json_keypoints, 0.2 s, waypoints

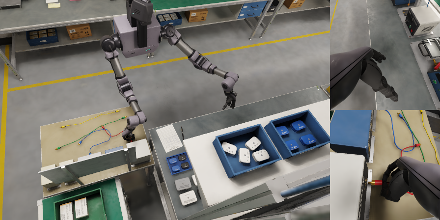R 567 -252 42, 37 28 -88, -45 -78 -44, 0, tips 15 37 109, 21 51 110, 5 45 62, -12 43 55, -28 40 50. L 644 511 225, 43 -35 -83, 9 -90 42, 96, tips 15 12 123, 26 -106 124, 5 -106 125, -16 -106 122, -40 -102 103. Base. Camera 1203 -380 1561, -45 27 -85, 38 92 9
{"right": {"points": [522.0, -285.3, 148.0, 571.2, -244.0, 46.2, 562.2, -259.6, 37.5], "thumb": [14.9, 36.7, 109.0], "index": [21.2, 50.7, 110.1], "middle": [5.0, 44.8, 62.2], "ring": [-11.8, 43.5, 55.0], "little": [-27.7, 40.1, 50.5]}, "left": {"points": [592.7, 552.7, 325.4, 649.8, 458.7, 250.1, 639.0, 563.2, 200.9], "thumb": [15.0, 12.1, 123.1], "index": [25.9, -105.5, 124.4], "middle": [5.0, -106.3, 125.3], "ring": [-16.1, -106.3, 121.7], "little": [-39.7, -102.1, 103.2]}, "base": [0.0, 0.0, 0.000]}

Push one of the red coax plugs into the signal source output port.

{"right": {"points": [527.3, -286.2, 148.7, 576.7, -244.7, 47.0, 567.7, -260.4, 38.2], "thumb": [16.0, 46.1, 104.7], "index": [20.2, 42.5, 104.7], "middle": [5.0, 44.8, 62.1], "little": [-27.5, 40.2, 50.4]}, "left": {"points": [592.7, 552.6, 325.3, 649.7, 458.5, 250.0, 638.9, 563.0, 200.7], "thumb": [15.0, 11.9, 123.1], "index": [25.9, -105.4, 124.4], "middle": [5.0, -106.2, 125.3], "ring": [-16.1, -106.4, 121.6], "little": [-39.7, -102.0, 103.2]}}
